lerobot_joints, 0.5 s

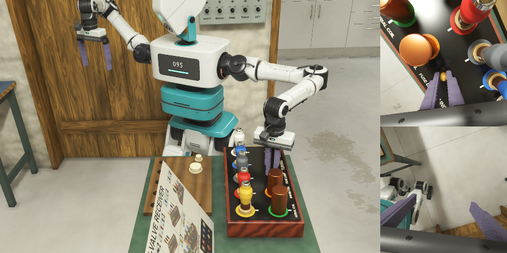R joints 23 127 10 118 -42 102 -151, 254 -359 1145, 0 0 -100, 0 -100 0, 128. L joints 39 92 -38 105 -88 91 -162, 357 499 903, 0 0 -100, 6 -100 0, 15. Torso joints 324. Base. Camera 1426 815 1724, -74 -45 -50, -49 87 -5
{"right_j1.pos": 23.5, "right_j2.pos": 126.6, "right_j3.pos": 10.3, "right_j4.pos": 118.1, "right_j5.pos": -41.9, "right_j6.pos": 101.7, "right_j7.pos": -151.2, "right_grip.pos": 100, "left_j1.pos": 39.3, "left_j2.pos": 92.4, "left_j3.pos": -38.2, "left_j4.pos": 105.5, "left_j5.pos": -88.0, "left_j6.pos": 90.8, "left_j7.pos": -162.4, "left_grip.pos": 12, "t1.pos": 323.7, "forward.pos": 0.0, "left.pos": 0.0, "turn_left.pos": 0.0}

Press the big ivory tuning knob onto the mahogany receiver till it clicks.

{"right_j1.pos": 23.5, "right_j2.pos": 126.6, "right_j3.pos": 10.3, "right_j4.pos": 118.1, "right_j5.pos": -41.9, "right_j6.pos": 101.7, "right_j7.pos": -151.2, "right_grip.pos": 100, "left_j1.pos": 39.6, "left_j2.pos": 92.5, "left_j3.pos": -37.8, "left_j4.pos": 105.7, "left_j5.pos": -87.7, "left_j6.pos": 91.5, "left_j7.pos": -164.5, "left_grip.pos": 22, "t1.pos": 323.8, "forward.pos": 0.0, "left.pos": 0.0, "turn_left.pos": 0.0}
